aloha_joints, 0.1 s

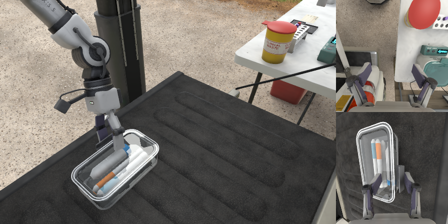R joints 130 62 115 -144 -36 -5, 469 -543 57, 40 -25 -88, -91 0 -42, 60. L joints 124 0 68 0 -56 0, 678 247 232, 0 0 -100, 0 100 0, 96. Torso joints 738. Camera 844 -769 528, -48 57 -67, 76 64 -1
[2.159, 0.000, 1.180, -0.001, -0.977, 0.000, 1.00, 2.270, 1.075, 2.004, -2.518, -0.629, -0.083, 0.62, 0.738]

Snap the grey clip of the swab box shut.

[2.155, -0.002, 1.170, 0.000, -0.984, 0.002, 1.00, 2.245, 0.981, 1.945, -2.261, -0.570, -0.260, 0.55, 0.737]
